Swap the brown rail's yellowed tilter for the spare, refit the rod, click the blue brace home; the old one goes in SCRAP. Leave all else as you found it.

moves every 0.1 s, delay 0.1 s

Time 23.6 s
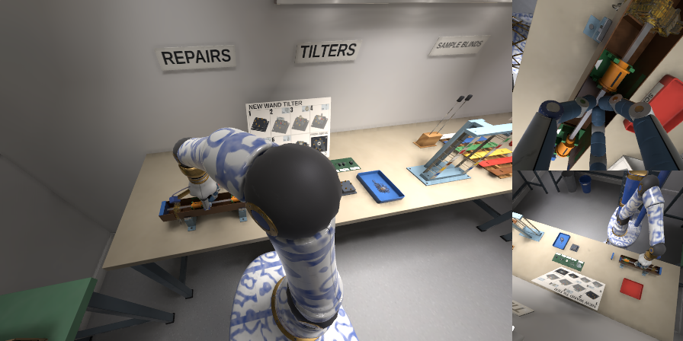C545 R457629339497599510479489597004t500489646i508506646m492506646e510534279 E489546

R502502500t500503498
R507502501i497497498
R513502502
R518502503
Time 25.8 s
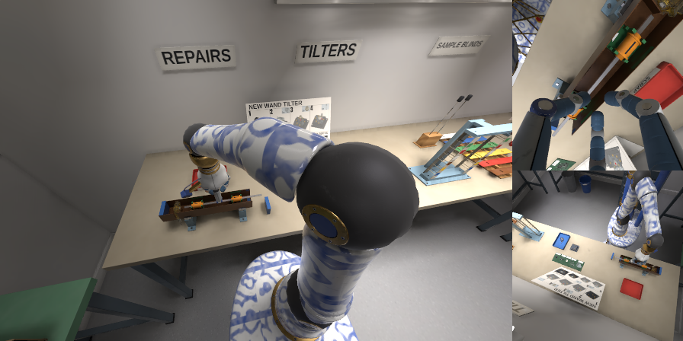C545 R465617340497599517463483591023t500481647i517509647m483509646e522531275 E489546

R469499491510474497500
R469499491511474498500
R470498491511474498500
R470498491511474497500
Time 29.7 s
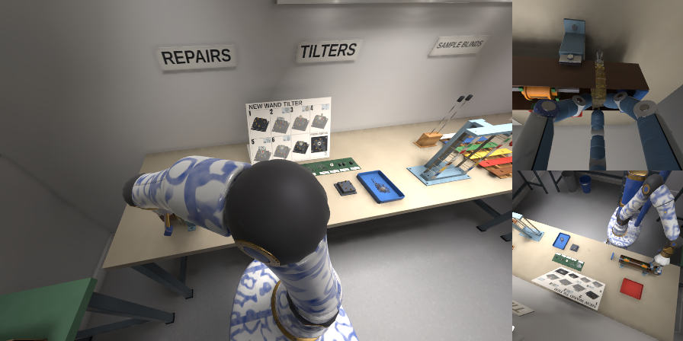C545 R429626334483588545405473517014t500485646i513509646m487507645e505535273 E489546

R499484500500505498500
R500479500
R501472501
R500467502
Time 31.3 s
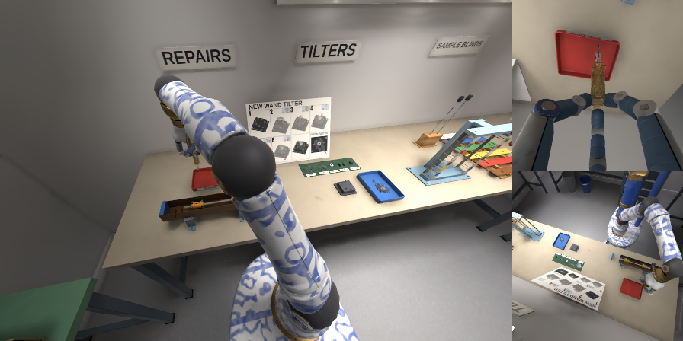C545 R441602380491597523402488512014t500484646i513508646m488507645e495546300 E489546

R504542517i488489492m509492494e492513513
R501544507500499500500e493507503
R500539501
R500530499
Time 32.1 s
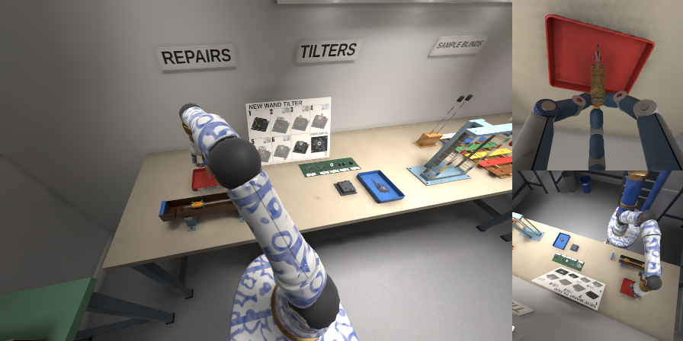C545 R443627388491598519401489509014t500484646i513507646m487506645e491553309 E489546

R501501500i489489493m509495495
R500509500i490489494m508496496
R499517500t500510495i490490494m507497496
R499518502i490490494
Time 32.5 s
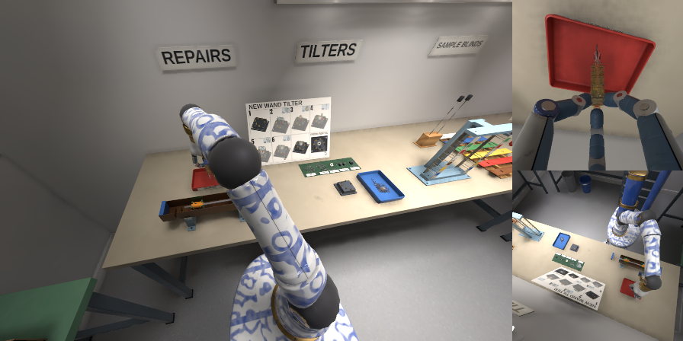C545 R443628389491598519401489509014t500484646i514507646m488506645e491553309 E489546

R499513503t500509496i490490494m506497497
R498511504i491491494m505497497
R498511504
R498510504
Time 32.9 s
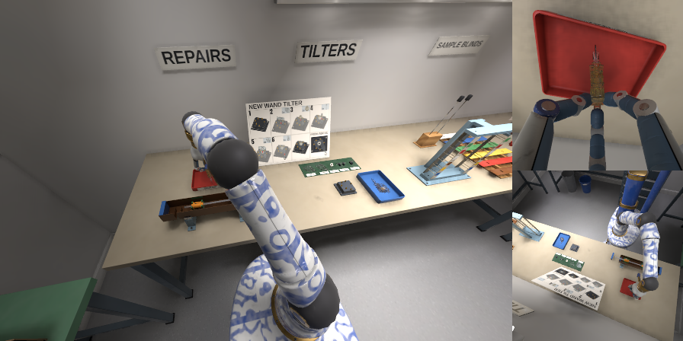C545 R442635390491598519401489509014t500484646i514507646m488506645e490555310 E489546

R498510504
R498510504t500507497i493493496m503499499
R498510504t500504498i496495498m500501500
Rt500501499i499498499m499501500
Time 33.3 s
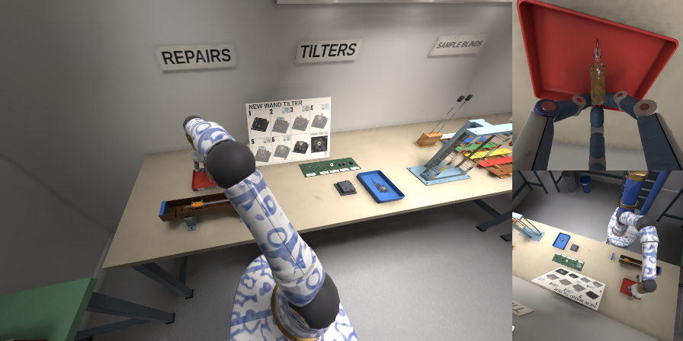C545 R441639391491598519401490509011t500484646i514508646m493504642e488558312 E489546

R500502501t500499500i501500500
Rt500499500m498501501
Rt500499500i501500500m497501501
Rt500498500i502501500m497501501
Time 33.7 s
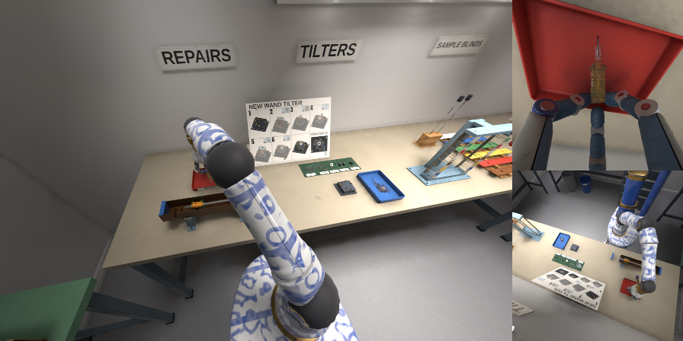C545 R441640392491598519401489509014t500483646i515509647m492505643e488558313 E489546

Rt500494500i505503500m493503501
Rt500493500i506503500m491505502
Rt500495500m491506502
Rm494504502
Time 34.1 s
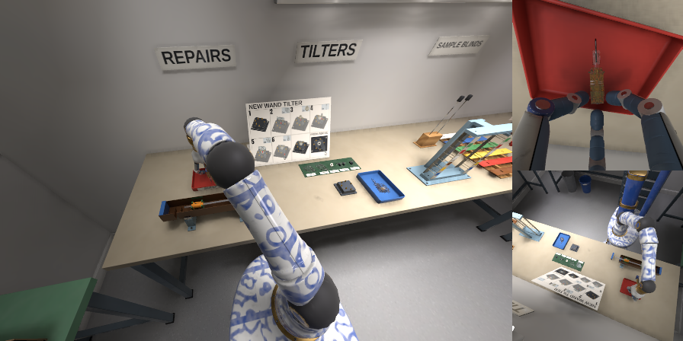C545 R441640392491598519401489509025t500477646i519511647m485507644e488558313 E489546

Ri501501500m496503502
hold
hold
R500489500
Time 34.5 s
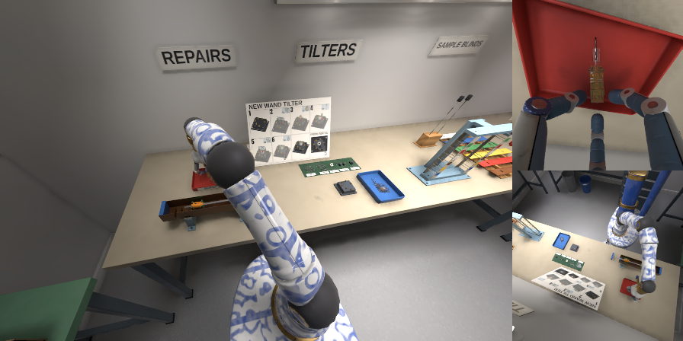C545 R441640392491598519401489509034t500475646i522512647m479512647e488558313 E489546

R502477499500501500500t500497500i502501500m497502500
R508469497500503501500t500492500i507504500m492505500
R518467495501506503500t500492500i507504500
R537469492506512508500t500494500
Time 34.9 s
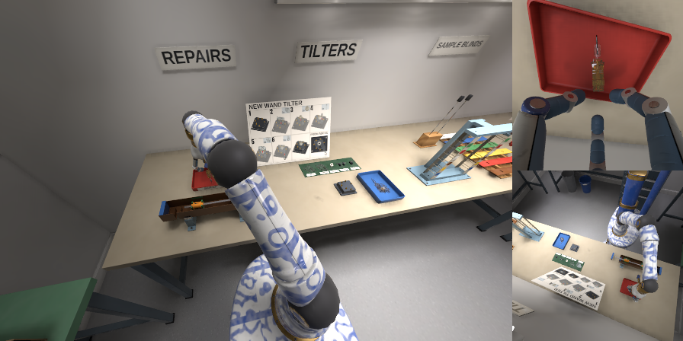C545 R442633392491598519401489510040t500472646i524514647m476514647e490556311 E489546

R554472488511517514500
R565477486516518516500
R569483486519517515500
R571489486518516512500
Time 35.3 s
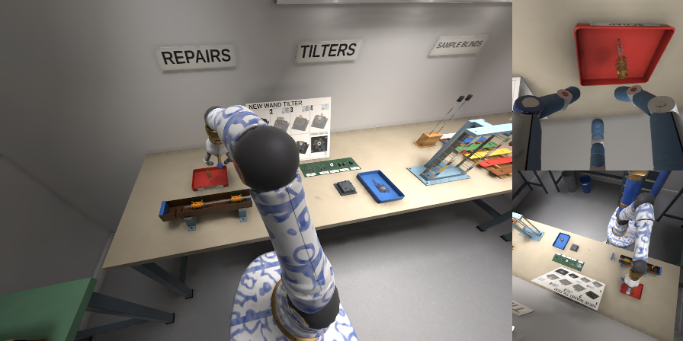C545 R462621388480591536409469527052t500466646i529517647m471517647e507539296 E489546

R571491486515515508500
R570493488510515504500
R570494489506515501500
R571495491503515498500
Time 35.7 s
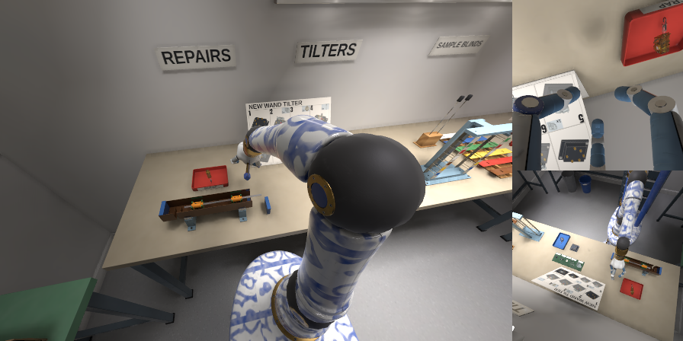C545 R491616384479577560422450537052t500466646i529517647m471517647e528531277 E489546

R571496491501514497500
R571497491499514496500
R572498491498515495500
R572499492497515494500
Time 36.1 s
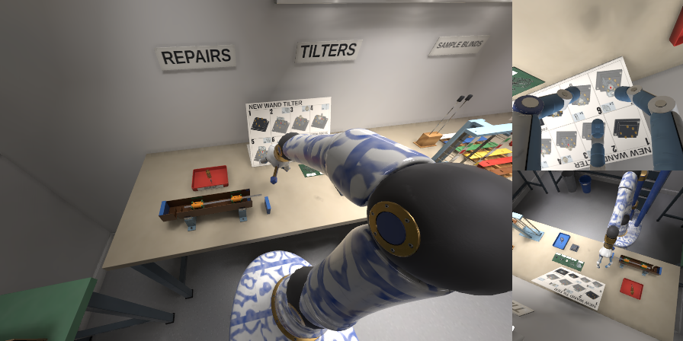C545 R521614380492575566430449550052t500466646i529517647m471517647e538530267 E489546

R572499493495514495500e506500497
R572500493493514496500
R572501493491514497500
R573503494488514498500
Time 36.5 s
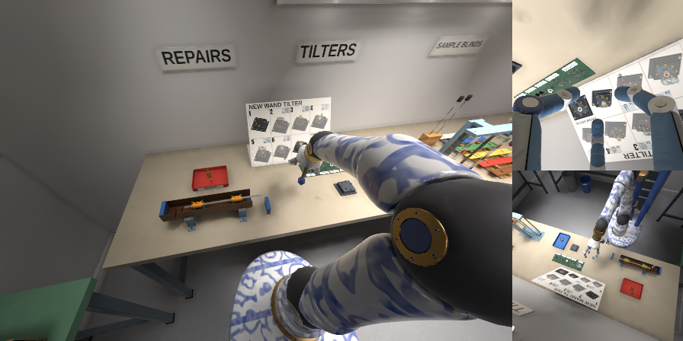C545 R551614377509579561439456565052t500466646i529517647m471517647e541531264 E489546

R573504494486513501500
R573504494484513503500
R571504495484513504500
R571506497484514506500
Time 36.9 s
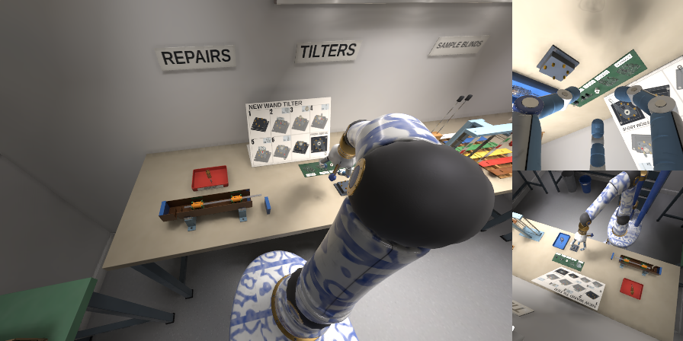C545 R581616373517589543453469583052t500466646i529517647m471517647e534531280 E489546

R572510497484514509500
R572514496484515511500
R571517496484515511500
R567522495486511510500
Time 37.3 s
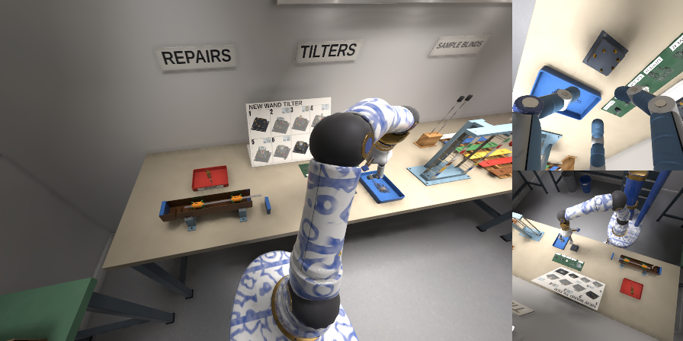C545 R611620371512598517474486596052t500466646i529517647m471517647e538544314 E489546

R560527496489506508500
R544527497494502505500
R526523499
R511512500
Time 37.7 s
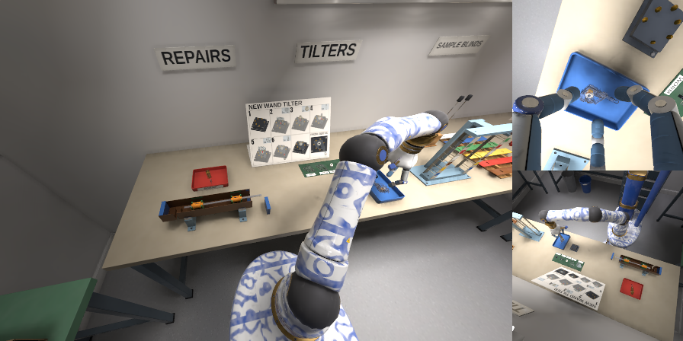C545 R634631369500600499485501599052t500466646i529517647m471517647e564565328 E489546

R504504500
hold
hold
hold
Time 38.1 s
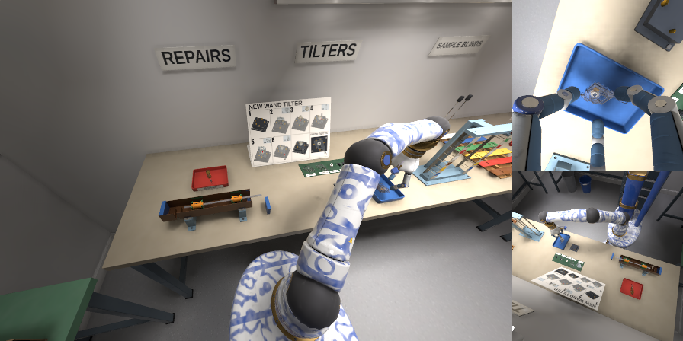C545 R638634369500600500485500599052t500466646i529517647m471517647e567568328 E489546

hold
R499499500
R498498501
hold
R500500500
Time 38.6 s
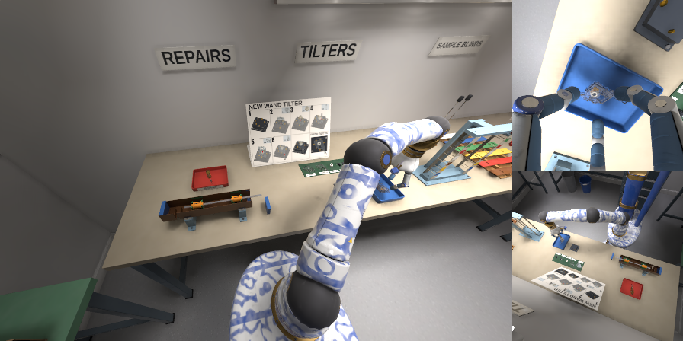C545 R637634369500600500485500599052t500466646i529517647m471517647e567567328 E489546

hold
hold
R502509500
R505519501
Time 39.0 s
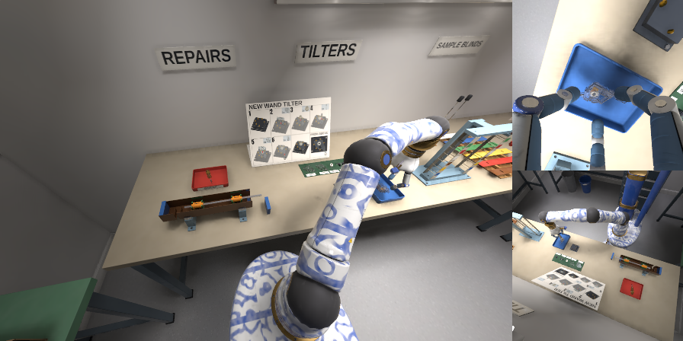C545 R637634369500600500485500599052t500466646i529517647m471517647e567567328 E489546

R505523501
R504520500500499500500e503510506
R502518500
R501515500
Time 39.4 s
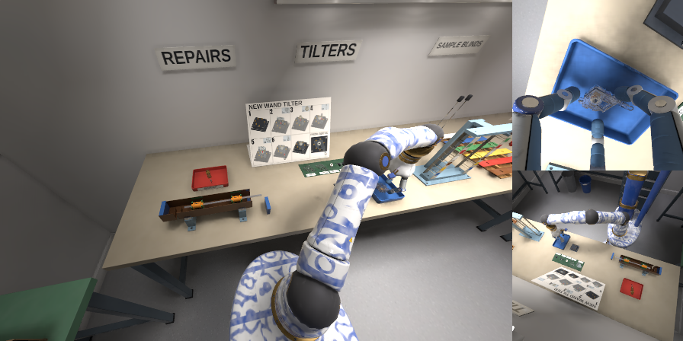C545 R639642370500600500484500599052t500466646i529517647m471517647e569571330 E489546

R499509500
R500503500
hold
Rt500502500i497498500m503498500
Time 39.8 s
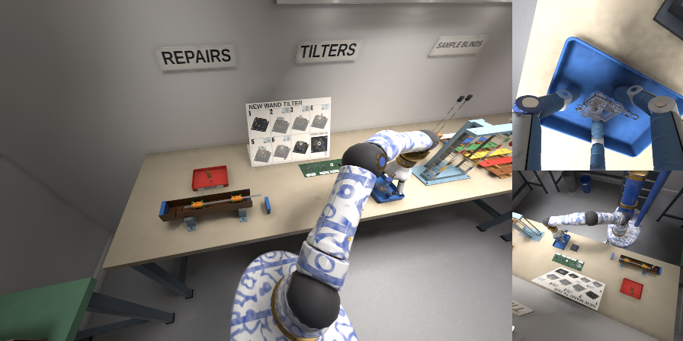C545 R639646370500600500484500599052t500466646i529517647m471517647e568572331 E489546

Rt500508500i492496500m508496500
Rt500512500i489494500m511494500
Rt500512500i490494500m510494500
Rt500502499i496497498m504497498
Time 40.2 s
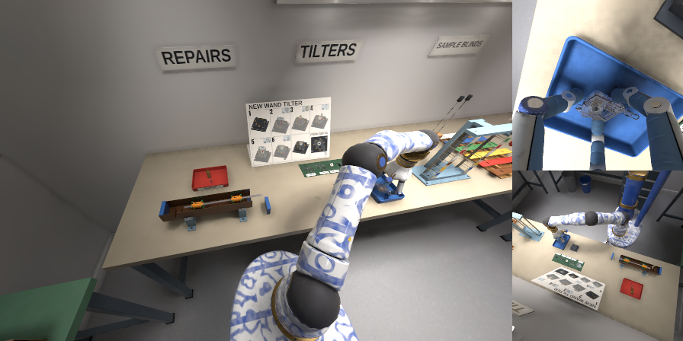C545 R639646370500600500484500599038t500473647i523513647m477514647e569572331 E489546

Rt500504497i492495495m509495495
Rt500508495i487493492m514492492
Rt500510496i486494494
Ri487495495m513493494
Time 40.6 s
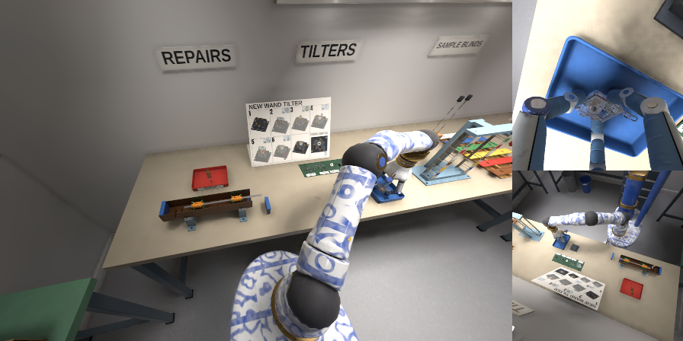C545 R639646370500600500484500599033t500475646i521511646m479512646e569572331 E489546

hold
hold
R500491500
R500482500
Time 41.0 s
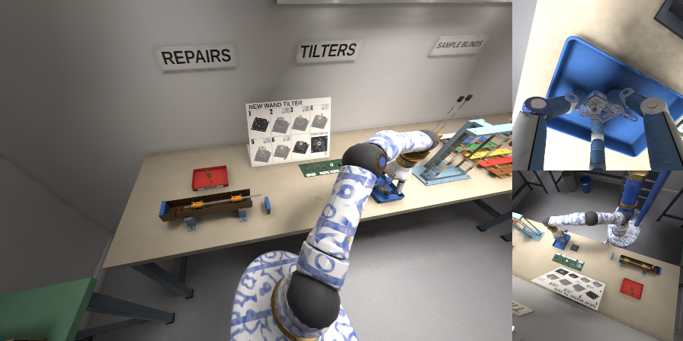C545 R639646370500600500484500599032t500475646i521511646m479512646e569572331 E489546

R500478500
R500481500
R500488500
hold
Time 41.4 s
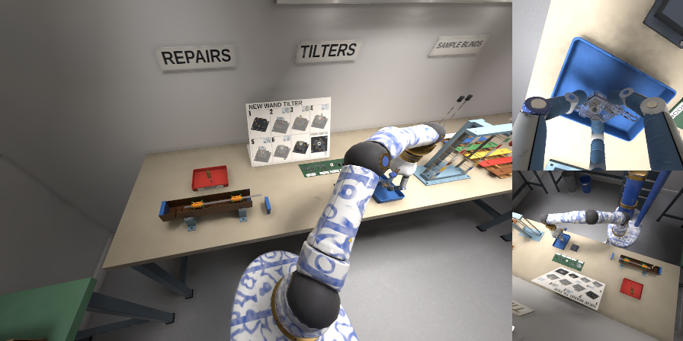C545 R639639370500600500484500599032t500475646i521511646m479512646e569570330 E489546

hold
hold
Ri487496495m513492494
hold
R500500499
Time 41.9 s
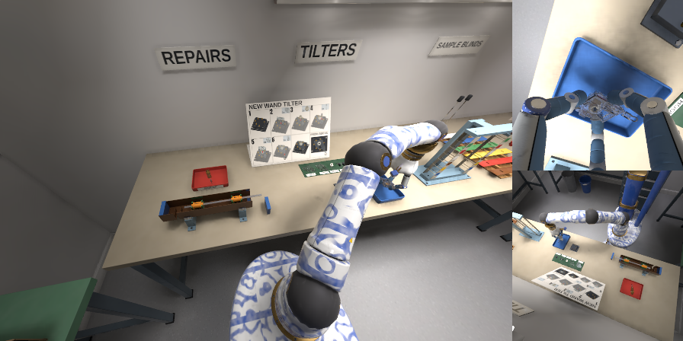C545 R639637370500600500484500599032t500475646i520511646m479512646e569570329 E489546

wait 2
R500500500
hold
R499498500
R495490500
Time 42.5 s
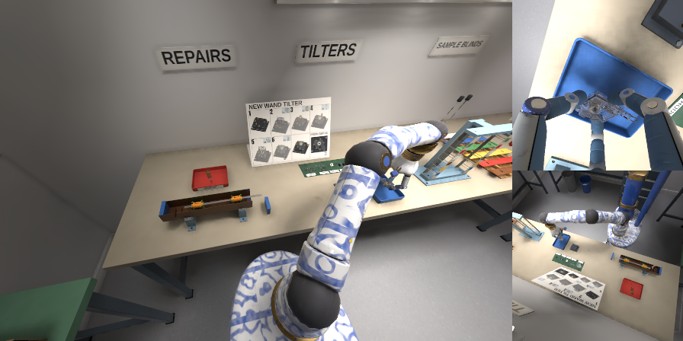C545 R639637370500600500484500599032t500476646i520511646m479512646e569570329 E489546

R488479500501500499500
R472471502504500497500
R457467505507499494500e448459488
R448470507508493491500e439455480
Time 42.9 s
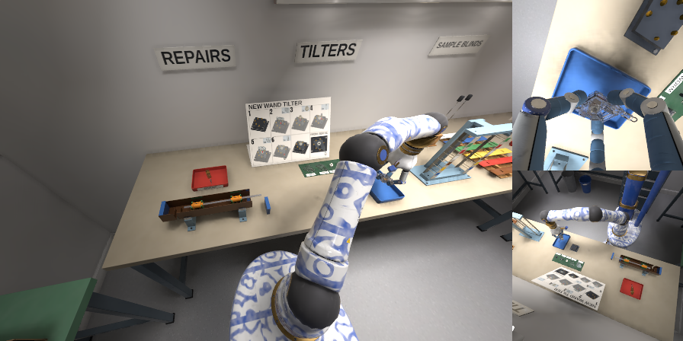C545 R631629370503600504484497599032t500476646i520511646m479512646e562563327 E489546

R445476509509486489500e441456469
R444481509508476488500e449460459
R442483510506468487500
R441485511504465487500
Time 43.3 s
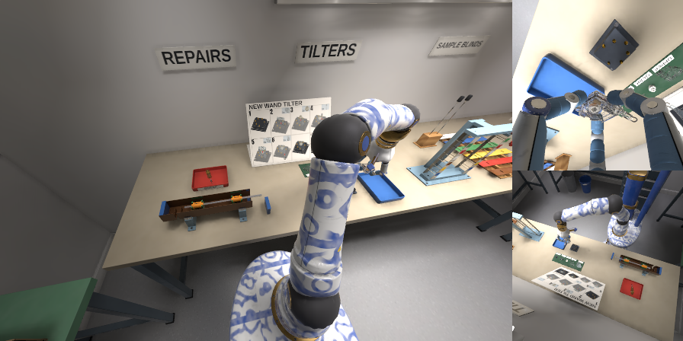C545 R609619374517597519458489590032t500476646i520511646m479512646e538545315 E489546

R440487512503465487500
R439488511502466487500
R438489511501468488500
R438490511501469490500
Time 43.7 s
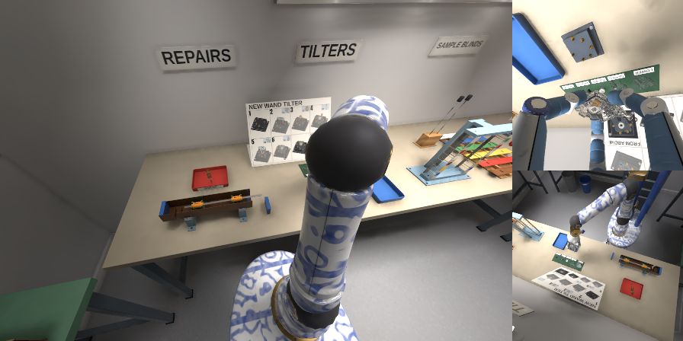C545 R584613379522592534419498558032t500476646i520512646m479512646e529534293 E489546

R439491511501469492500
R439492509502470493500
R438492507503470494500
R438493506504470494500
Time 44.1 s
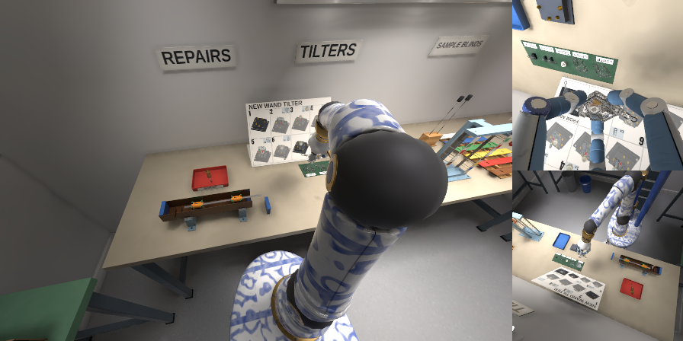C545 R557609383516588545402509518032t500476646i520512646m479512646e532531280 E489546

R438493504505471494500
R437494502506471493500
R437494500506472491500
R437495498506473488500
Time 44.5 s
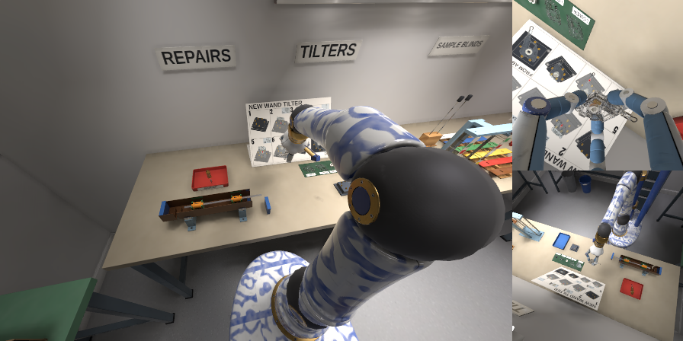C545 R530606385504583555405520477032t500476646i520512646m479512646e535530273 E489546

R437496496507474485500
R438497493507474483500
R438496490507475480500
R438497487506476477500
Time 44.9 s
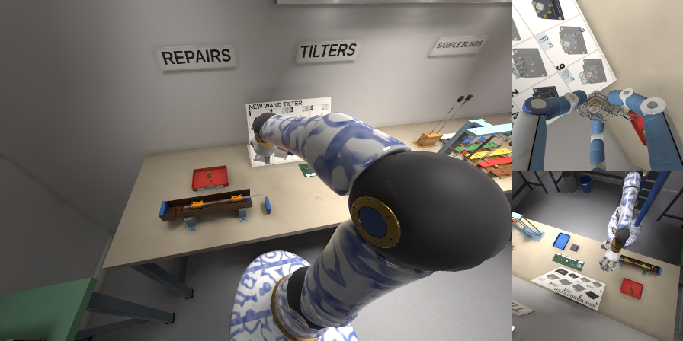C545 R504605382500577564427543447032t500476646i520512646m479512646e535530271 E489546

R438497485506477475500
R439498482505478473500i487497496
R440499478505479471500
R440499475505479470500
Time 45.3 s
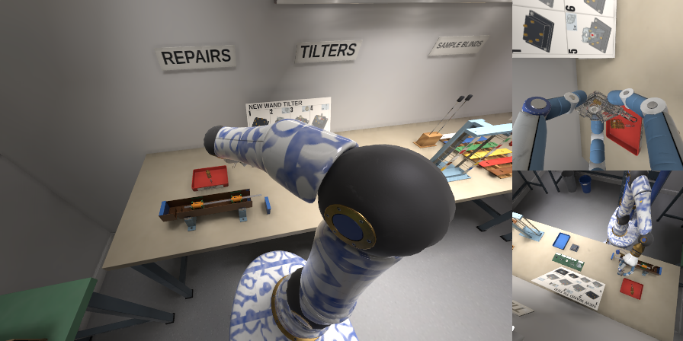C545 R478603375506571571468568434033t500476646i520512646m478512646e528530274 E489546

R442499472505479469500
R444501469506480469500e463507503
R445502467507482471500
R446502464512489479500i488495495m515493494
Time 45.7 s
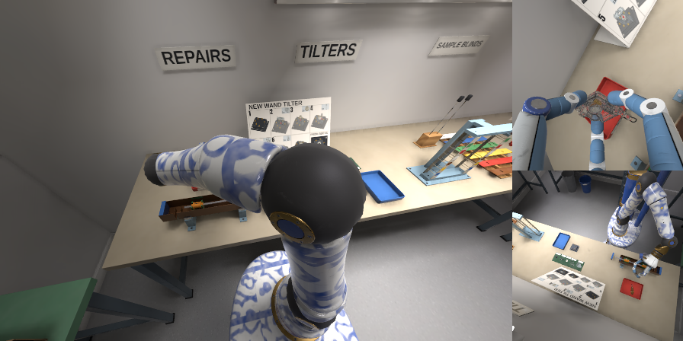C545 R455603363513560579521577439033t500476646i520512646m478512646e514533277 E489546

R449503462517495488500
R450505460523498494500
R452507459527499496500
R455509459528499497500
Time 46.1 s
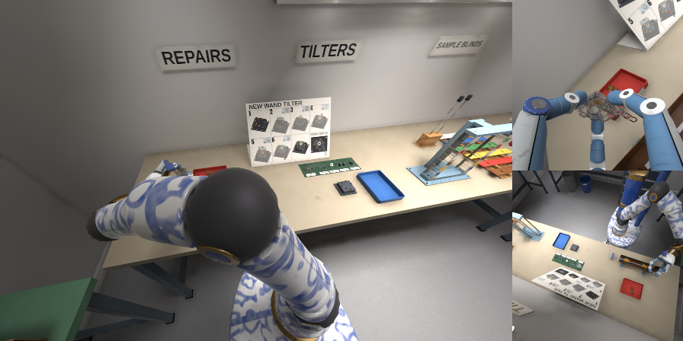C545 R434604347515534593539584463032t500476646i520512646m478513646e495539275 E489546

R460510463526499497500
R471511472519500498500
R481511482511500499500
R491507492505500500500
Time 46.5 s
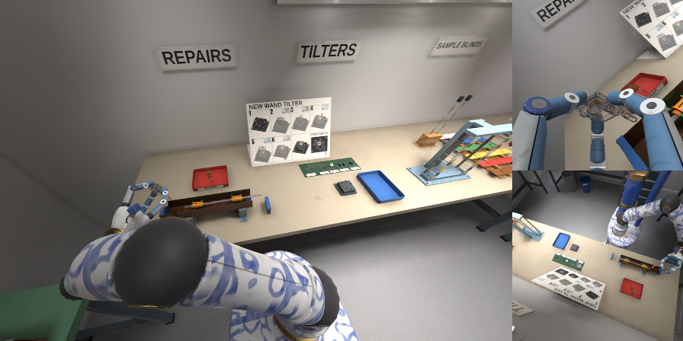C545 R419607333515503599542590491032t500476646i520512646m478513646e474553267 E489546

hold
hold
hold
hold
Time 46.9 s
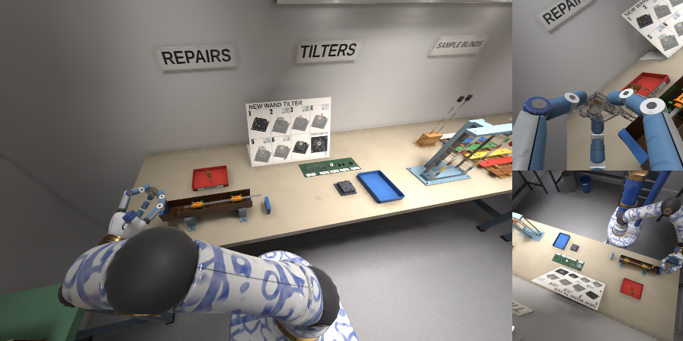C545 R417609331515500599542590493032t500476646i520512646m478513646e471556266 E489546

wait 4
R501509500500499499500
R502518500
R502522500500500499500
R501521500500500499500
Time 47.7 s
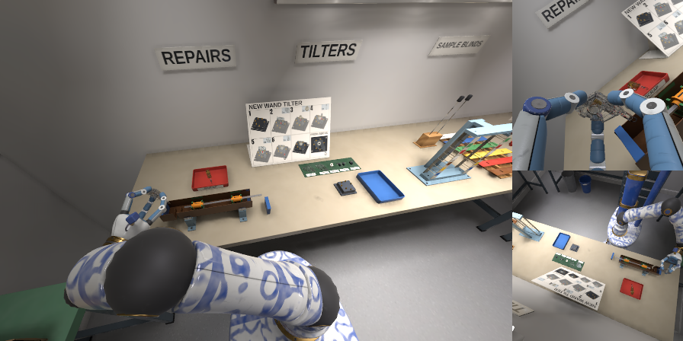C545 R418612331514500599543590494032t500476646i520512646m478513646e469558266 E489546

R501517500
R500512500t499507497m516493493
R500509500
R499508500
